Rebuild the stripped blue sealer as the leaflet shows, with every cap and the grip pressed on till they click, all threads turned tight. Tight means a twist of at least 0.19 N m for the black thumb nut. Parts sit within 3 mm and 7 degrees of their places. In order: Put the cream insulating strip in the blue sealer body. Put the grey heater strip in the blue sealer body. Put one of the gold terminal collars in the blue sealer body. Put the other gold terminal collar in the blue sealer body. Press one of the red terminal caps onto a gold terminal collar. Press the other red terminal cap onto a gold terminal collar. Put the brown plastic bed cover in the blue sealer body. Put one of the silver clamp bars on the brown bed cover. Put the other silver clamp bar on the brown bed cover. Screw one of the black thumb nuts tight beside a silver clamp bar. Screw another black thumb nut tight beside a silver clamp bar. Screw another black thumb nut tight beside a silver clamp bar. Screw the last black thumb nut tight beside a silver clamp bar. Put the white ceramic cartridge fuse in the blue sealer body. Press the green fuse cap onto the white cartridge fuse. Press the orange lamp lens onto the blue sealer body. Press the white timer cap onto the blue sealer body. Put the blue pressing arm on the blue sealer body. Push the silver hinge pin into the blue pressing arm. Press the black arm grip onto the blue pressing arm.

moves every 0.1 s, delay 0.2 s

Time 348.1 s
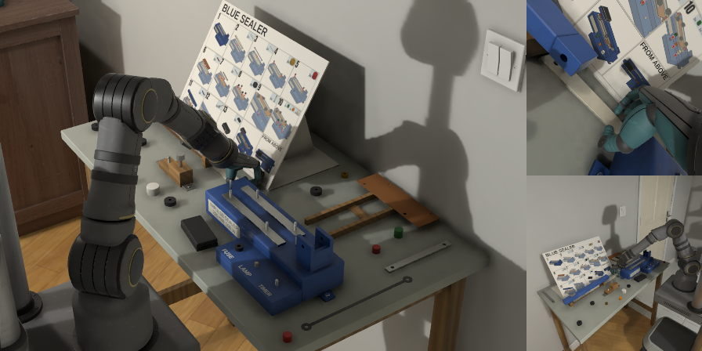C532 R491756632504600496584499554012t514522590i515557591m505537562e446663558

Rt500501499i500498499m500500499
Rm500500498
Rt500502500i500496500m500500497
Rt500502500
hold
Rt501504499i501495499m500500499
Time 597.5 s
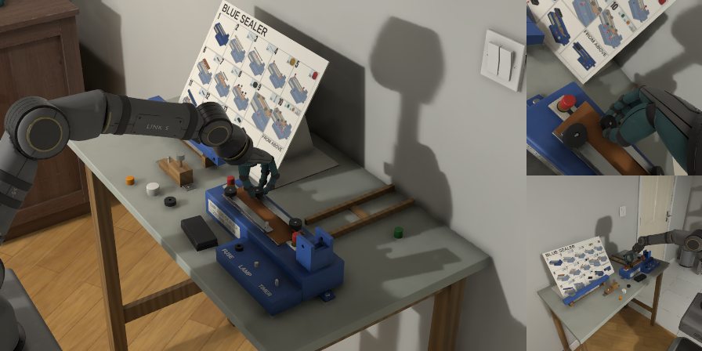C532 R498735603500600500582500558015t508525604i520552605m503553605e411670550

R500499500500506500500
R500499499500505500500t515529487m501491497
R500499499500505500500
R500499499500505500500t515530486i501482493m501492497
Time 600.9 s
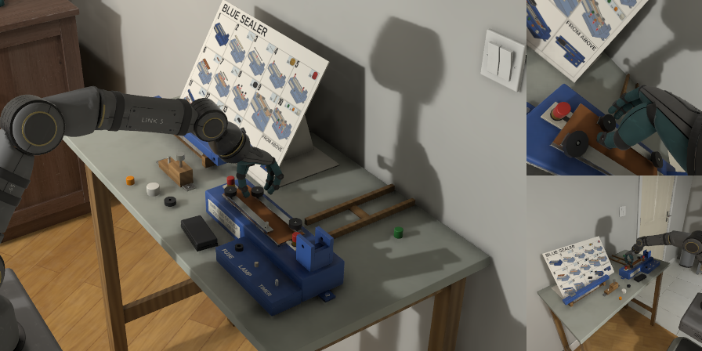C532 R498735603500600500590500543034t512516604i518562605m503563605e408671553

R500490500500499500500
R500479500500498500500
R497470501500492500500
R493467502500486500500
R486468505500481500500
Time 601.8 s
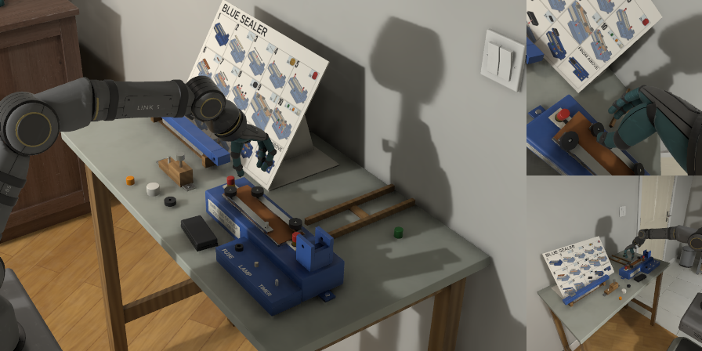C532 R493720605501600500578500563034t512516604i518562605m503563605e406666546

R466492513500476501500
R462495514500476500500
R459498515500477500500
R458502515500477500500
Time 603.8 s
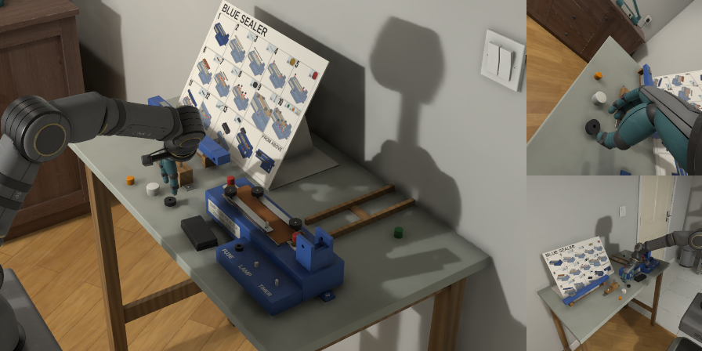C532 R454743619500600500466500594034t512516604i518562605m503563605e412668546

hold
hold
hold
R498509499
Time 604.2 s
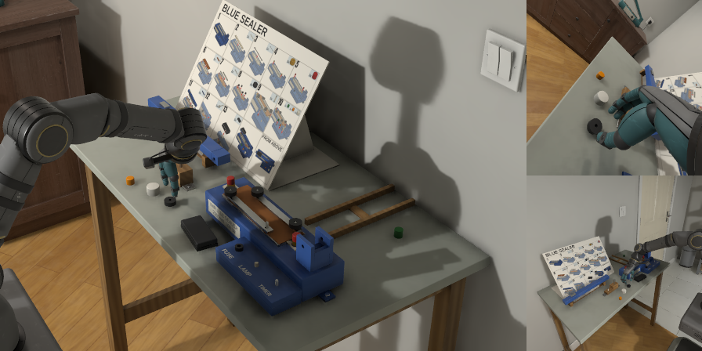C532 R454743619500600500464500593034t512516604i518562605m503563605e413669546

R496517498
R496522497
R497521498e502503504
R499514499e501503504
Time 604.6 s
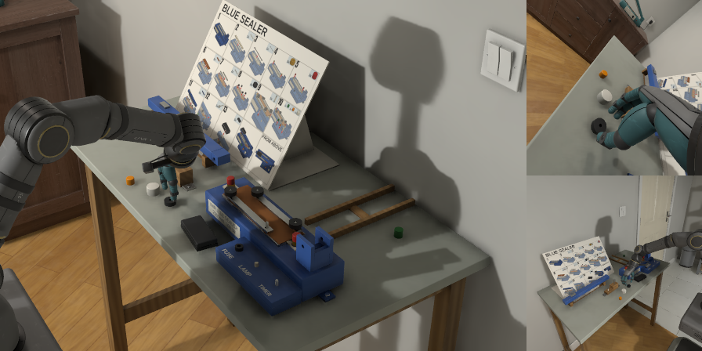C532 R453747619500600500464500593034t512516604i518562605m503563605e413669546

Re500502503
hold
hold
hold
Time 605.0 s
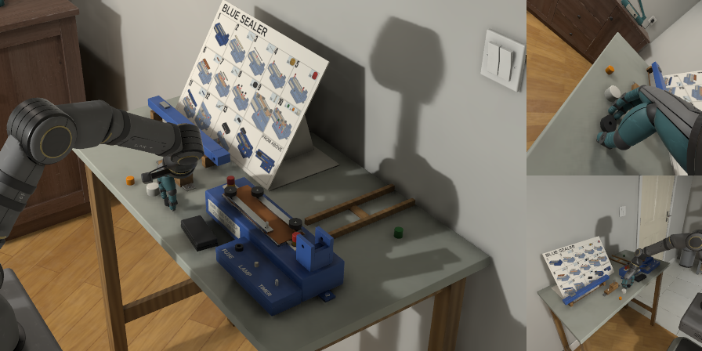C532 R452752619500600500464500593034t512516604i518562605m503563605e413670547

Rt500505500i500495500m500495500
hold
Rt500505500i500495500m500495500
Rt500504500i500495500m500495500
Rt500504500i500495500m500495500
Rt500504500i500495500m500495500
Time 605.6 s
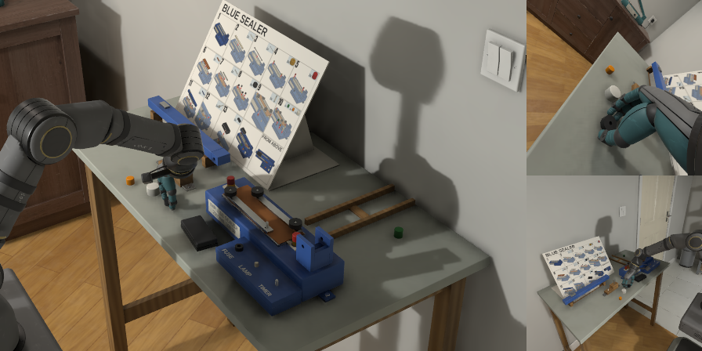C532 R452752619500600500464500593025t512520604i518558605m503558605e413670547

Rt500499500i500499500m500495500
Rt500503499i500497499m500499499
Rt501510498i499494498m500498499
Rt502517495i499490497m501497498
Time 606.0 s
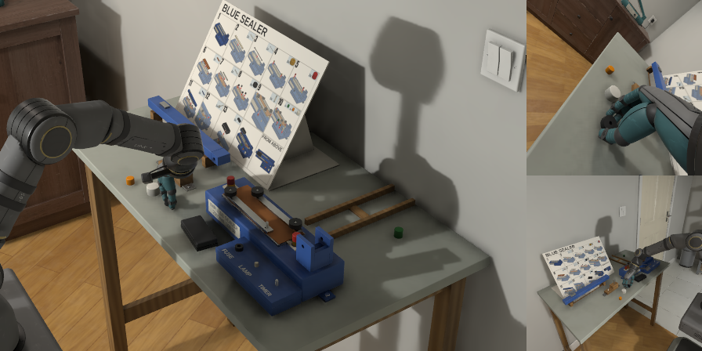C532 R452752619500600500464500593020t512521605i518554606m503553606e413670547

Rt502518495i499490497m501496498
Ri500489497m501495498
Rt501511498i500492498m500495499
hold
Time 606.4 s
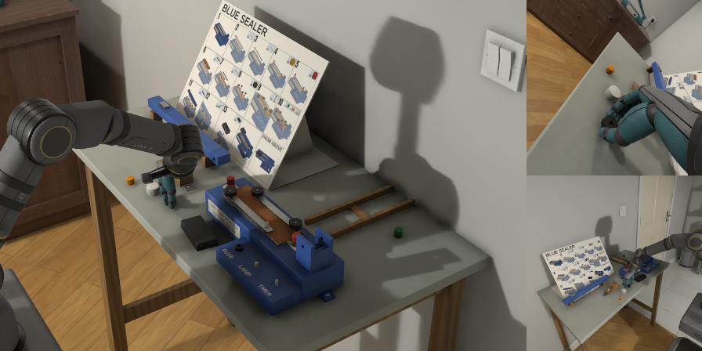C532 R452752619500600500464500593018t513523604i518553605m504554605e413670547

Rt501511497
Rm500496498
R500498499
R501489499
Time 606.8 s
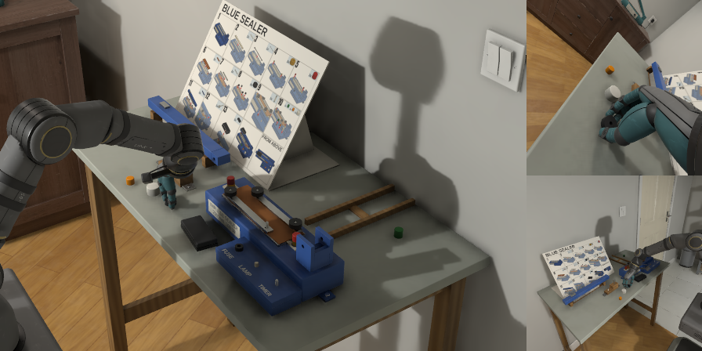C532 R452752619500600500464500593018t513523605i518553605m503553606e413670547

R502477498500501500500
R506463495500503500500
R512454490500505500500
R522453481500507500500
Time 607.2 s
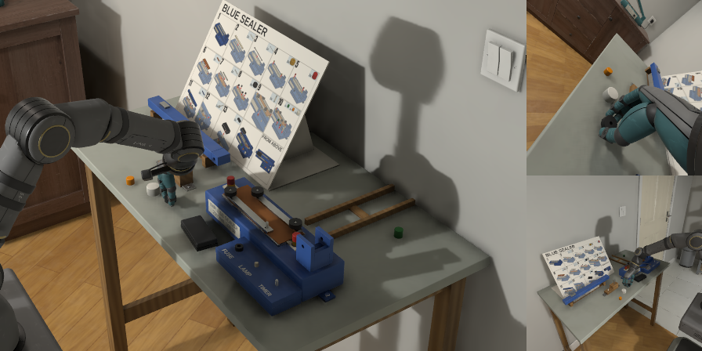C532 R453747618500600500465500594018t513523604i518553606m503554605e412668546

R532457472500508500500
R540467465500509500500
R546477460500509501500
R548486458500508500500
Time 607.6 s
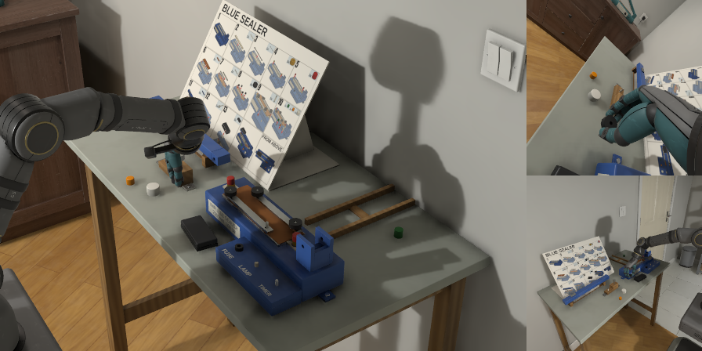C532 R459734613500600500471500596018t513523604i518553606m503554605e410666542

R550493457500507500500
R550497457500506500500
R551499457500506500500
R550500457500507500500
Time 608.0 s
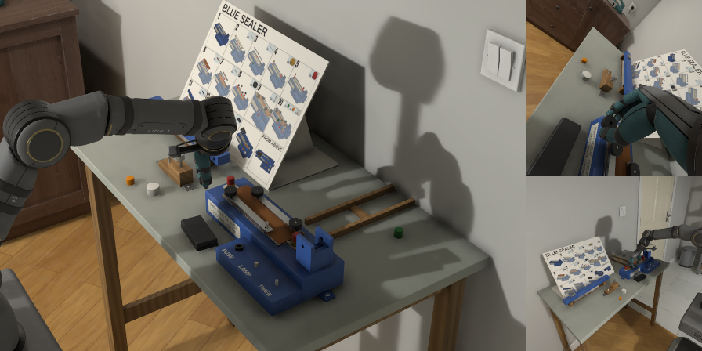C532 R475727600500600500481500598018t513523604i518553606m503554605e415667539

R549501458500507500500
R544502462500506500500
R537504468500505500500
R525508478t501513496i499492497m500495498
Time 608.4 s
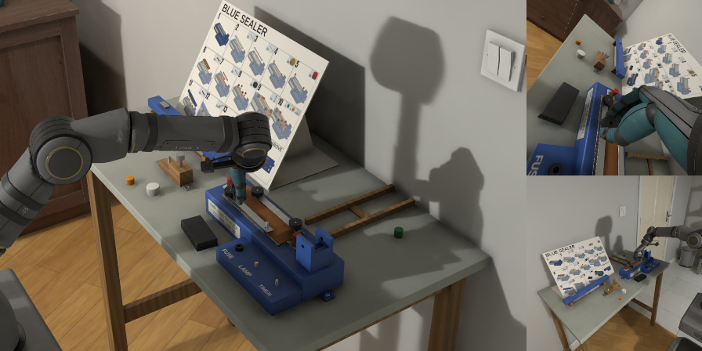C532 R492727585499600500488500599018t513523604i518553606m503554605e424674536

R514510487500502499500t501512497i499493498m500496499
R506509494
hold
R501501500500501500500
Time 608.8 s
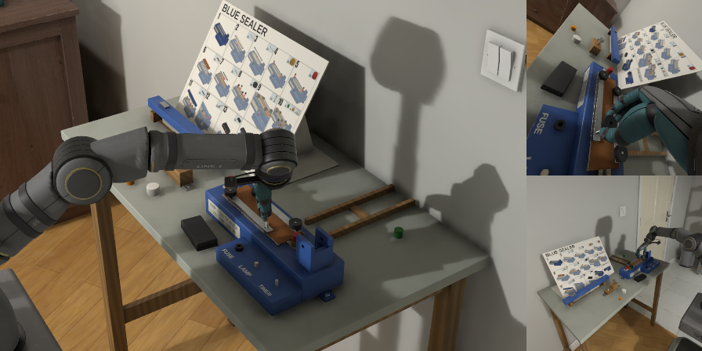C532 R502729577499600500493500600018t513523604i518553605m503554605e431680533

hold
R500499500
hold
hold
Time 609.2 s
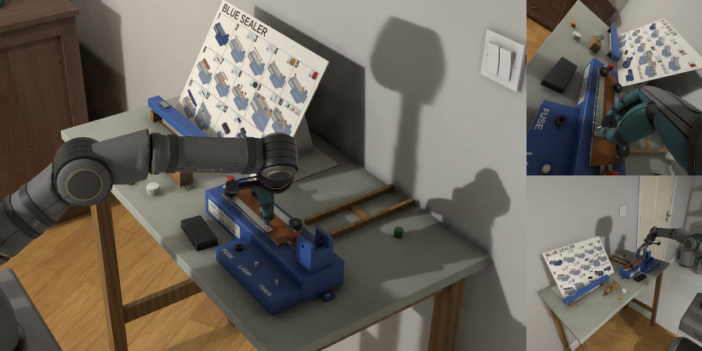C532 R502731576500600500494500600018t513523604i518553606m503554606e431680533

hold
R500501500
R500503499
R500504499
R500504499
R500504500
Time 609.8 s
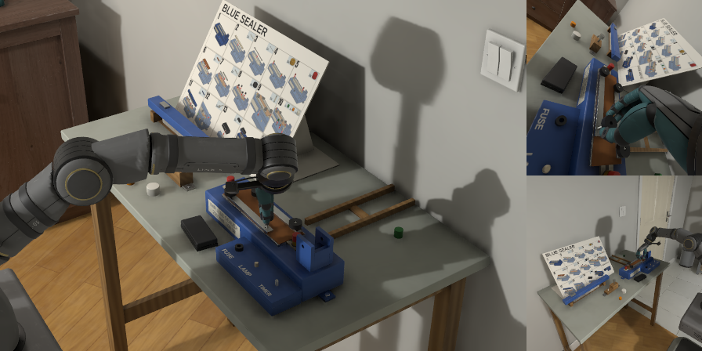C532 R502731576500600500494500600018t513523604i518553606m503554606e431680533

R500504500
R500503500
hold
hold
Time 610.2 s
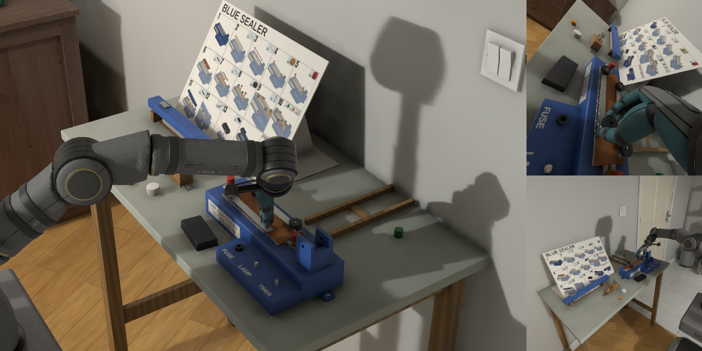C532 R502732576500600500494500600018t513523604i518553606m503554606e431680533

Rt500511497m501495498
hold
hold
R500501500
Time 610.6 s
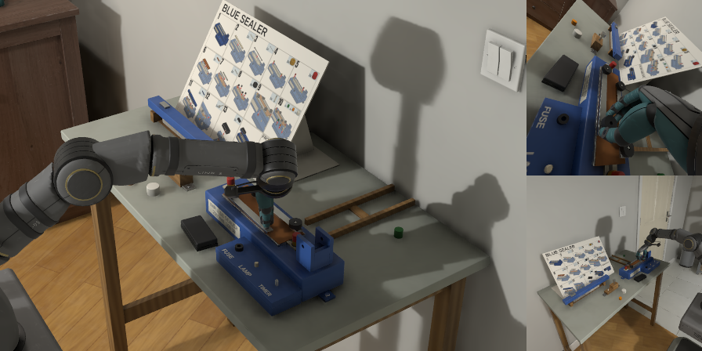C532 R502733576500600500494500600018t513523604i518553606m503554606e431680533

R500503500
R500505500
R500505500
hold
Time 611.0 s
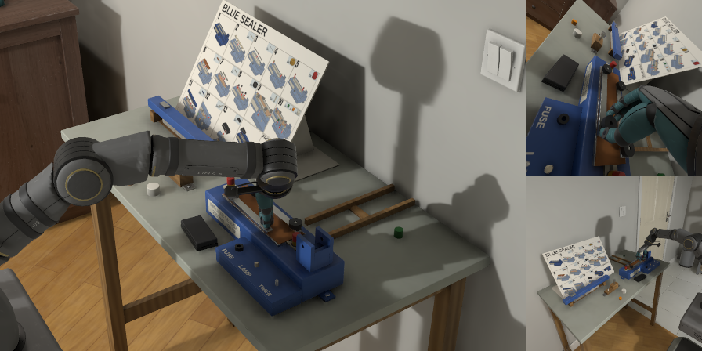C532 R502734576500600500494500600018t512523604i518553606m504554606e431680533

hold
R501502500t502513497i500492497
Rt502515496i500491497m500494498
Rt502517495i499490496
Ri499491497
R501501499t501508498i500495499m500497499
R502499499t500499500i501500500m501500500
Ri500501500m500501500
R502499499t500499500i500502500m500502500
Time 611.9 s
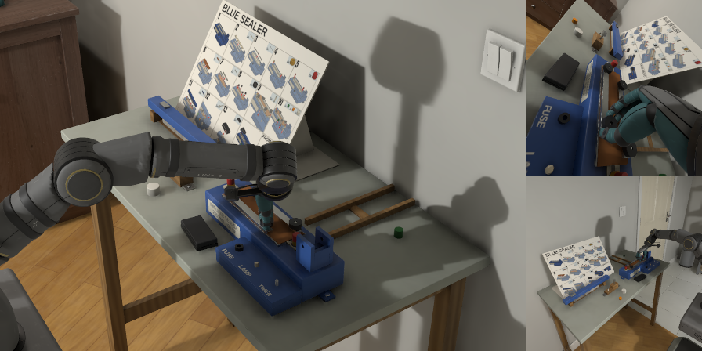C532 R502734576500600500494500600017t512523604i518552605m503553605e431681533

Rt500498500i500502500m500502500
Ri500502500m500503500
Rt500498500m500502500
Rt500499500
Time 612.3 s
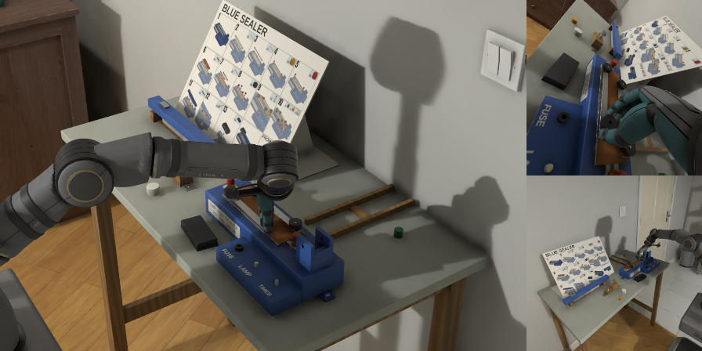C532 R503734576500600500494500600023t513520604i519556606m504556605e432681533

R499499500t500501500
R493499500t500501500e494493503
R487500498e488486502
R484500493i499502500m500501500
R488499488
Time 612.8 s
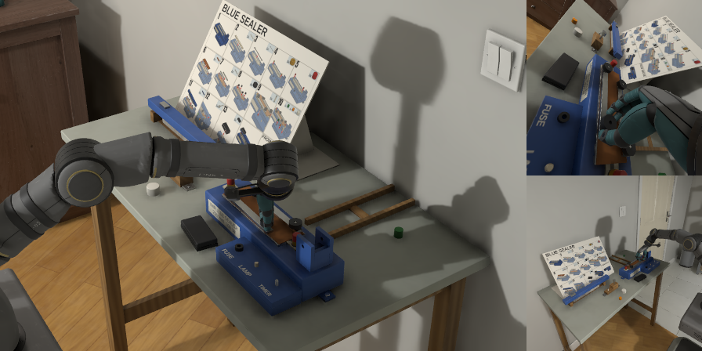C532 R502734576500600500494500600025t512520604i519557605m504557605e431680533

R508499490
R530499495
R539501503
R529501514m499493498
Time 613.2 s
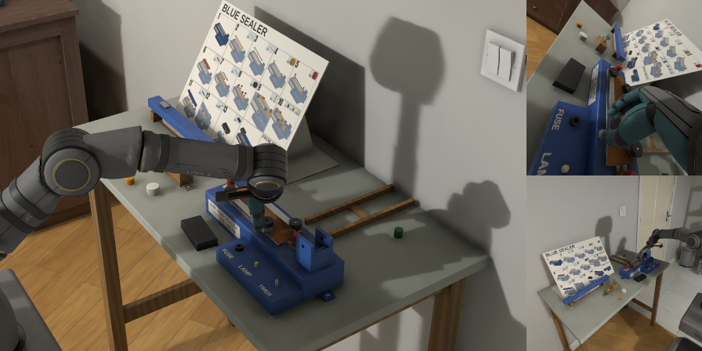C532 R500734573500600500494500600028t513520604i518558606m504564607e430680533

R508501520i499494499
R483500518m500499500
R466499508i500499500m500501500
R462499496
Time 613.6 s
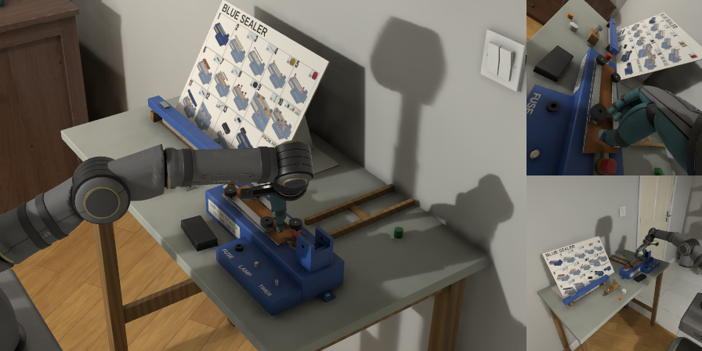C532 R508734577499600500494500600026t513520604i518559606m503558605e437690535

R472500484t506503500i500501500
R492500479t507507500
R519500482t503503500
R539500492t500501500
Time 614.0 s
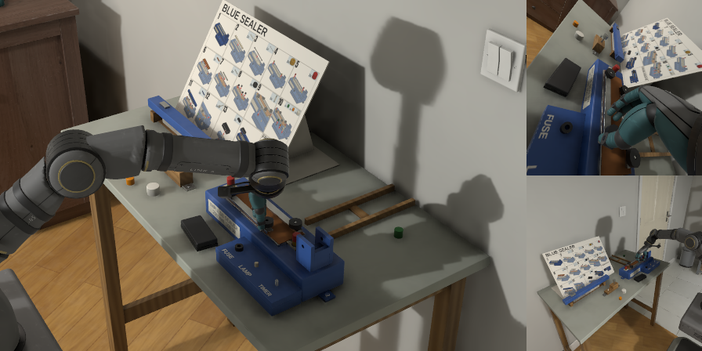C532 R498734577500600500494500600028t511518605i518558605m503559605e427676534

R539500505
R525501517m500494499
R500501521500500500500i499494499m500498500
R477500516i500498500
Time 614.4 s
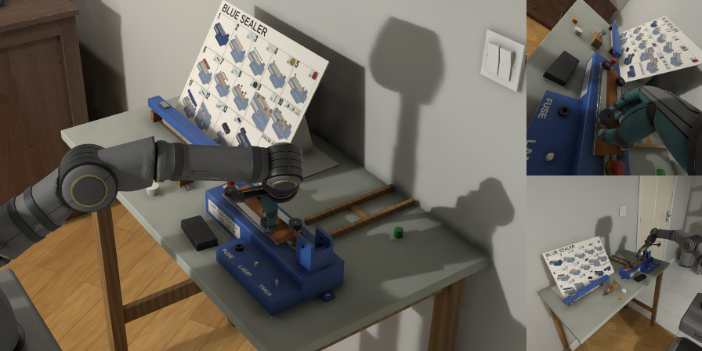C532 R506734574500600500494500600028t513520605i518563606m503560605e435686533

R462499505
R464499492
R475499480t508505500
R500499479t507507499
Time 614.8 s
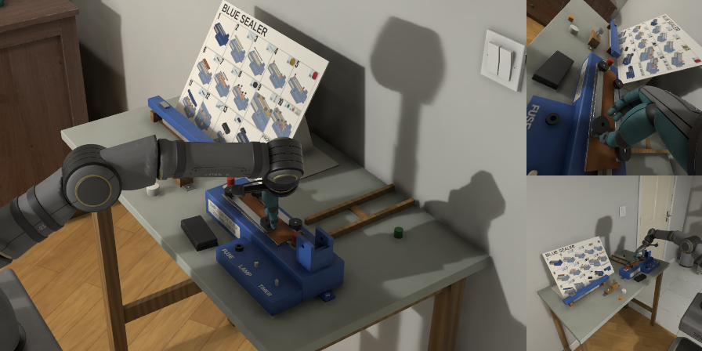C532 R503734579500600500494500600030t506516604i518558605m503558605e432682535

R526500484t502502500
R541501496
R536502509t499500500
R519502519t499500500
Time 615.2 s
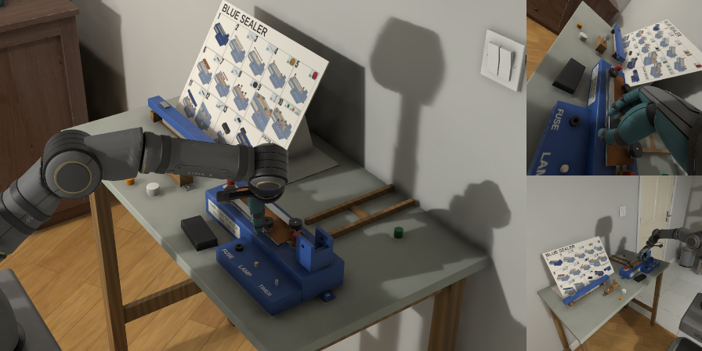C532 R502734574500600500493500600028t514520604i518559606m504563606e433682533

R493500520i499496499
R472499512e474462507
R461498501
R466499488
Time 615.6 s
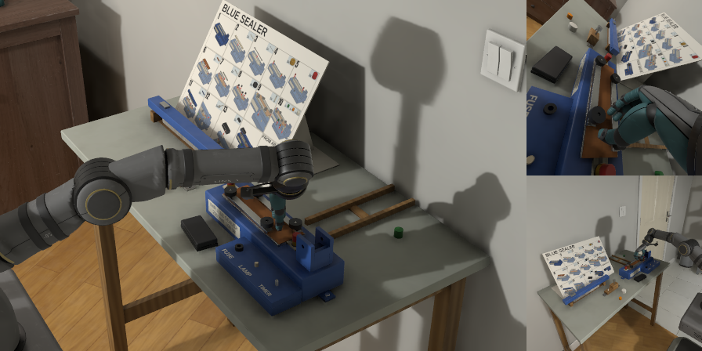C532 R508735578499600500493500600025t513520604i518558605m503558605e437690535

R481499479t508506500i500501500
R509500479t504505499
R533500488t501502500
R541501501t499500500
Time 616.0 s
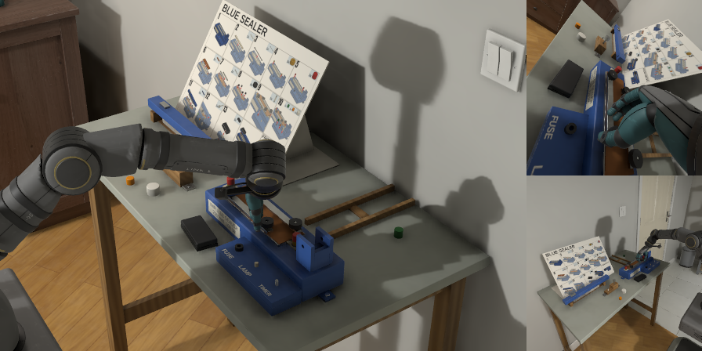C532 R497734576500600500494500600027t512519605i517558605m503558605e427675534

R531502512
R511502520i500495500
R486500518i500497500
R468499510i500499500
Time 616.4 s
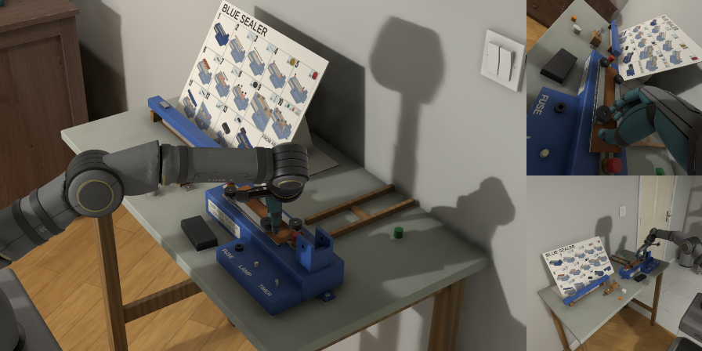C532 R508734575499600500493500600027t513520604i518561605m503559605e436688534

R461499498
R470499485t505503500
R489499479t508507500
R517500481t503504500
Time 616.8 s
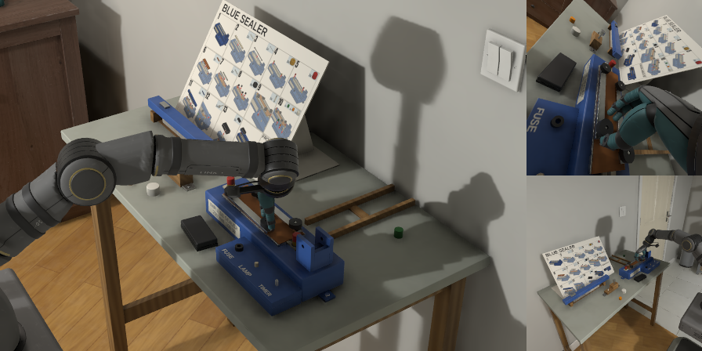C532 R501734578500600500494500600032t507514605i518558605m503558605e430680535

R537500491t500501500
R539501504
R527502516
R503501520i499495499
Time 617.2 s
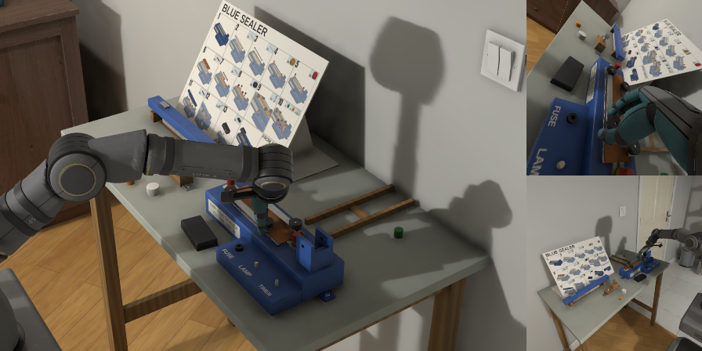C532 R502734574499600500493500600028t513521605i518560606m504563606e431680533

R479500516
R463499506
R463499493
R474499482t507504500
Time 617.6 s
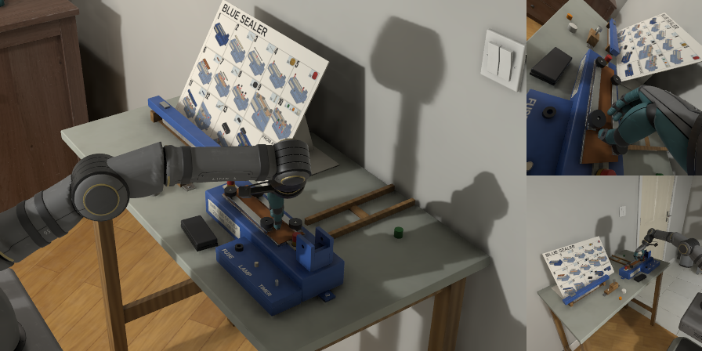C532 R506735579499600500494500600026t512520605i517558605m503558605e435687535

R498499479t507507499
R524500484t502503500
R541500494t500501500
R537501507
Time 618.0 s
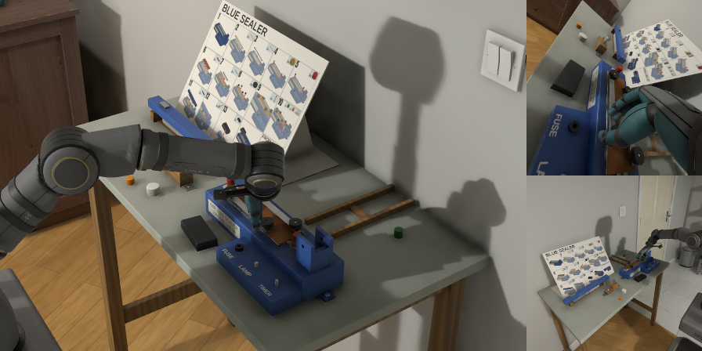C532 R498734575500600500494500600026t513520604i517558605m503558605e427675533

R521502518t499499500
R495501520
R473500514i500499500e475465508
R461499503
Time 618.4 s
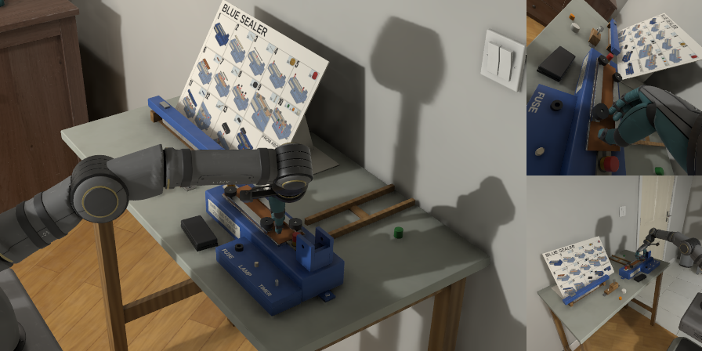C532 R509734576499600500493500600026t513521605i517559605m503559605e437690534

R466499489
R479499479t508507500
R507499479t505507499
R531500487t502502500
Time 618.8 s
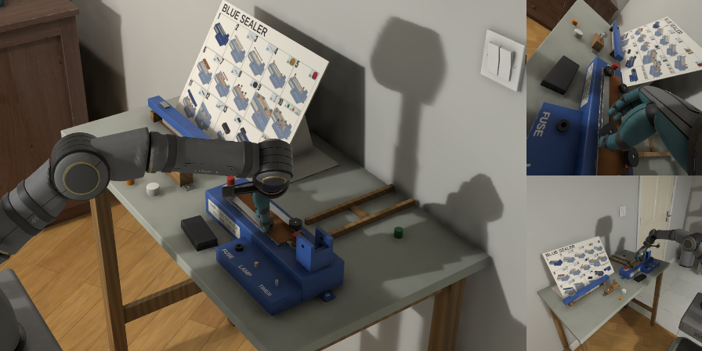C532 R498734577500600500493500600029t511517605i517558605m503558605e427676534

R541501499t499500500
R533502511t499499500
R514502520
R488500519
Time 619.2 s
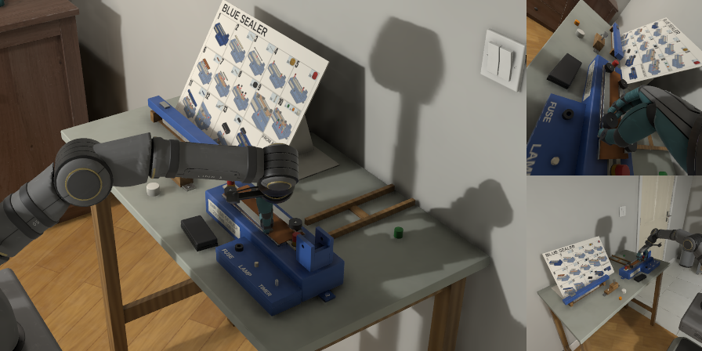C532 R504734574499600500493500600029t513520604i518563606m504561606e433683534

R469499510
R460498502
R468499500
Rt508507500
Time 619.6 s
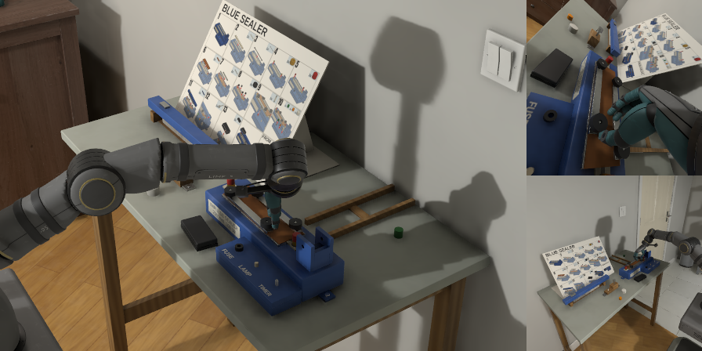C532 R505735579500600500494500600028t509518604i518558605m503558605e433685536

R494500500t504506500
Rt501502500
hold
hold
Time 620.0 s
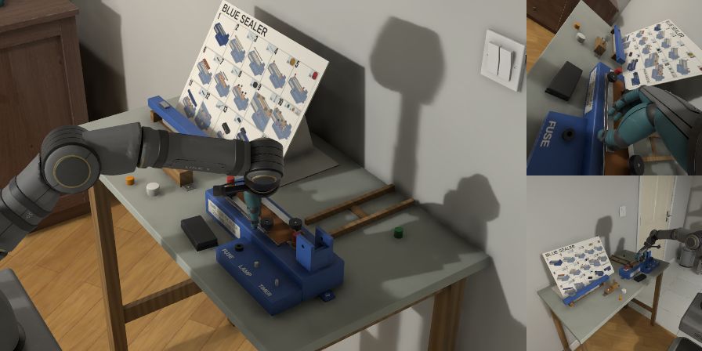C532 R497734579500600500494500600026t513520604i518558605m503558605e427676535

R501500492
R502500480
R513499477
R529499485
R541500496
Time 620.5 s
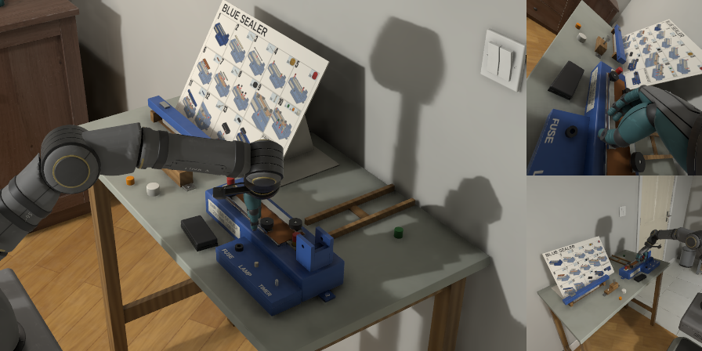C532 R497735575500600500494500600025t513520604i518558605m503558605e427676533

R535501509
R519501519
R492500520
R471500512
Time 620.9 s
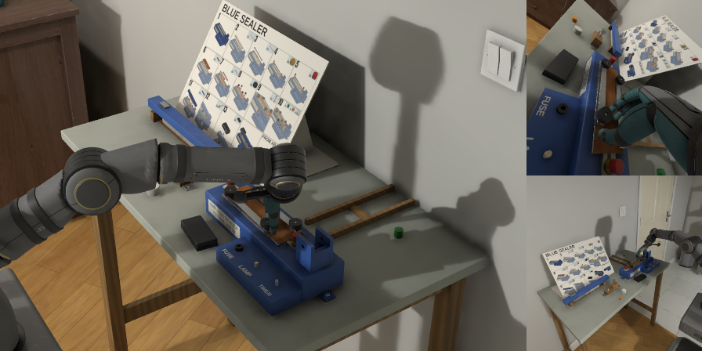C532 R508735575499600500493500600026t513520604i518560605m503559605e437690534

R460499501e463448502
R467500487
R483499479t507506500
R512500480
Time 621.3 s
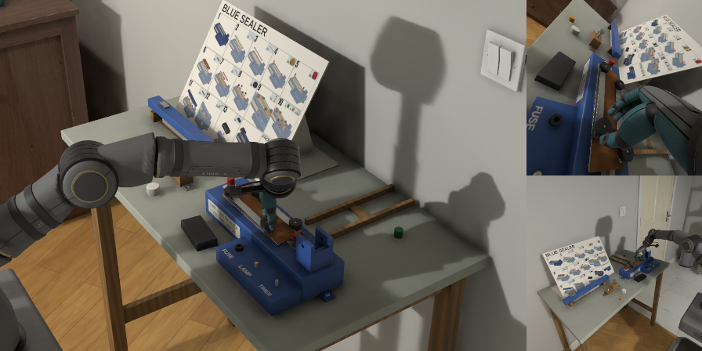C532 R502735578500600500494500600031t507515605i518558605m503558605e431681535

R535500489t501501500
R541501503
R529502515t499500500
R506501520
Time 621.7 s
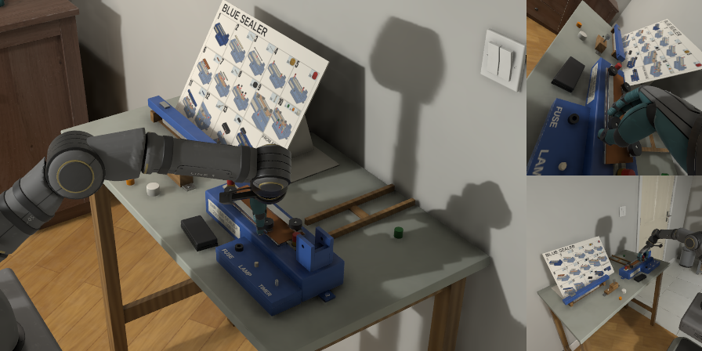C532 R501734574500600500493500600028t513520605i518559605m504564606e430680534

R481499517
R464498507
R463499493
R473500482t506504500
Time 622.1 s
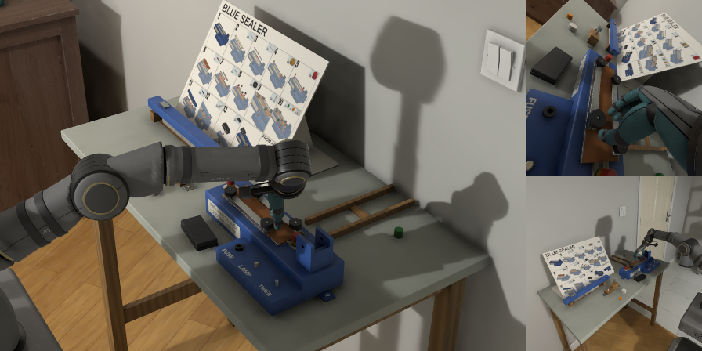C532 R507735579499600500494500600026t512520605i518559605m503558605e435687536

R497500479t507507499
R525500484t502503500
R541500495
R536501508t499499500
